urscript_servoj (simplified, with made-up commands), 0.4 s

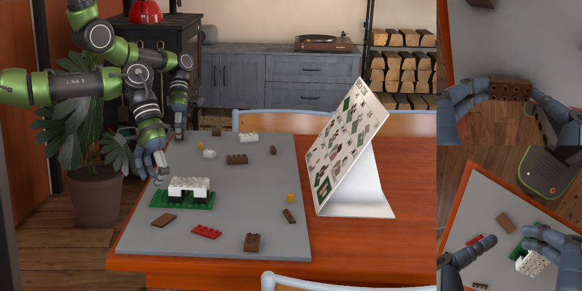R joints -21 -8 99 -39 -82 -102, 429 -160 113, -1 0 -100, -58 82 0, 34, tips 0 -26 130, 12 25 131, -12 25 130. L joints 45 13 61 29 -100 48, 397 463 30, 0 2 -100, 6 -100 -2, 61, tips 0 40 136, 12 -37 136, -12 -37 136. Torso joints 751. Base. Camera 676 -1327 610, -8 94 -33, 100 8 0
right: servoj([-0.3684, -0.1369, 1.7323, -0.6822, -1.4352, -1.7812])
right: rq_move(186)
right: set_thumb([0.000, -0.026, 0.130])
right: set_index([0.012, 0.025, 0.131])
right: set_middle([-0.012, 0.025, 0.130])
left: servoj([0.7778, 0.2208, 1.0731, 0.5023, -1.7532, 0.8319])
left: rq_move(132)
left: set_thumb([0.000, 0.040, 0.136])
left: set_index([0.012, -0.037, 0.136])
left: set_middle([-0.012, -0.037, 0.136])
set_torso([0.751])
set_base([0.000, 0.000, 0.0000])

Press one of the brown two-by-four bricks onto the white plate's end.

right: rq_move(185)
left: servoj([0.7368, 0.1674, 1.2059, 0.5267, -1.8022, 0.9067])
left: rq_move(169)
left: set_thumb([0.000, 0.010, 0.127])
left: set_index([0.012, -0.016, 0.134])
left: set_middle([-0.012, -0.016, 0.135])
set_base([0.000, 0.000, -0.0003])
